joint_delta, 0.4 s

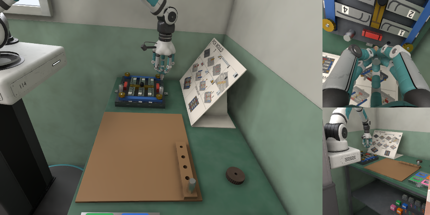R joints -36 43 84 0 53 -23, 557 365 123, 0 -1 -100, 50 86 -1, 13, tips 0 -14 145, 14 -4 145, 9 12 146, -9 12 146, -14 -5 146. Torso joints 707. Base. Camera 601 -517 502, -3 83 -56, 99 9 8

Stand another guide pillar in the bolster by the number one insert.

R468557460504480530487t500520487i473509479m481475476r519477478l528511477 B500500500
